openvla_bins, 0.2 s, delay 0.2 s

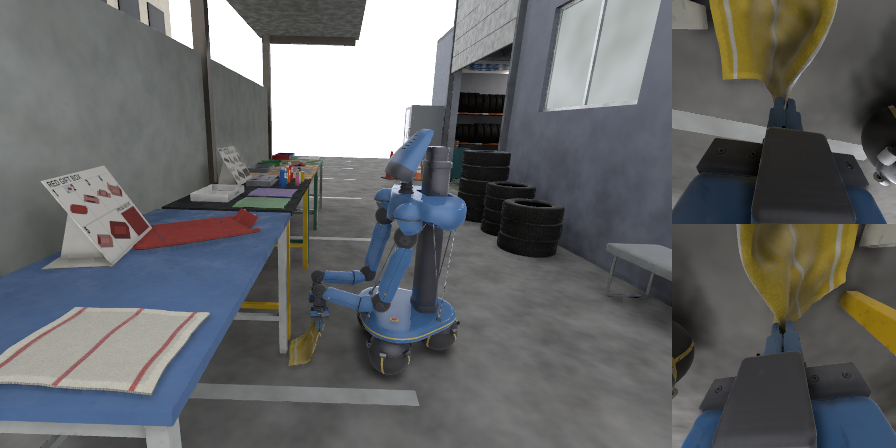R -112 515 2099, -3 97 26, -98 2 -21, 6. L -89 566 1918, -3 97 26, 100 1 6, 4. Base. Camera 1232, 3 -97 -26

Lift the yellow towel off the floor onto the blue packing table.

130 115 125 128 135 130 17 129 115 124 128 125 128 0 128 128 128
